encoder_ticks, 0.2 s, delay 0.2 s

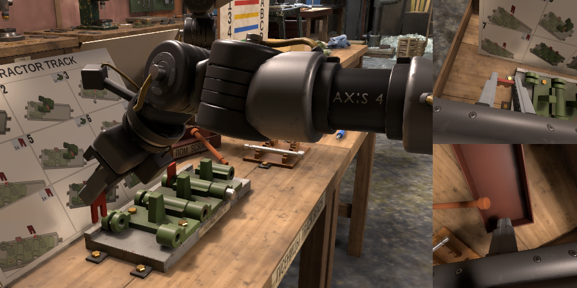R joints 53 41 -77 48 -62 -12 49, 523 -473 73, 0 0 -100, 68 -73 0, 0. L joints 18 9 -29 83 -17 -51 26, 607 93 135, 61 -27 -74, -40 -92 0, 25. Torso joints 945. Base. Camera 427 618 380, 5 -94 -33, -100 -5 0
2648,2514,1170,2599,1345,1915,2601,0,2252,2146,1717,2991,1860,1469,2340,25,945,0,0,2048

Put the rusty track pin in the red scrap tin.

2588,2546,1267,2766,1322,1762,2954,30,2252,2147,1717,2991,1860,1469,2340,10,945,0,0,2048
